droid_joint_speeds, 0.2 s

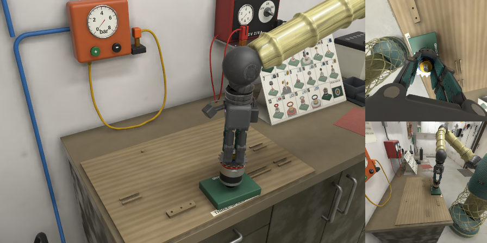R joints 142 44 43 124 -63 -67 24, 593 -195 147, 0 0 -100, 57 -82 0, 34. Torso joints 591. Camera 251 450 654, 53 -68 -51, -78 -62 1

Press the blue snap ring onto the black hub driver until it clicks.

[0.00, 0.00, 0.00, 0.00, -0.01, 0.01, 0.01, 0.69, 0.000]
